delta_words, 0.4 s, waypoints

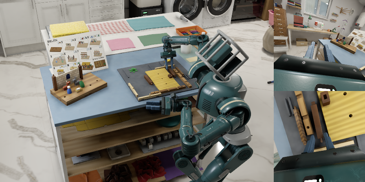R 254 1188 2129, 12 91 -41, -96 0 -29, 32. L 67 1038 1427, -100 0 6, 6 1 100, 30. Base. Camera 1225, 0 55 83, 100 0 0

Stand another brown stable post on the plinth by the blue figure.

R down 12 tipaway 0 L right 0 B500500500
